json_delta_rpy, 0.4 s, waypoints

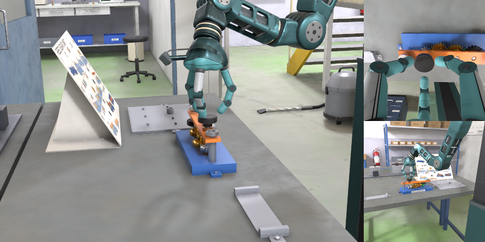R 531 51 132, 0 3 -100, -72 -69 -2, 46, tips 0 -31 152, 27 16 152, -27 15 153. Camera 1050 1047 429, -40 -87 -28, -91 42 -2

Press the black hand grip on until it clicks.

{"arm": {"position": {"x": 0.0, "y": -0.1, "z": 0.0}, "grip": 0.20, "thumb": {"thumb_x": 0.0, "thumb_y": 8.9, "thumb_z": 0.0}, "index": {"index_x": -6.6, "index_y": -3.5, "index_z": 0.0}, "middle": {"middle_x": 8.4, "middle_y": -4.9, "middle_z": 0.0}}}
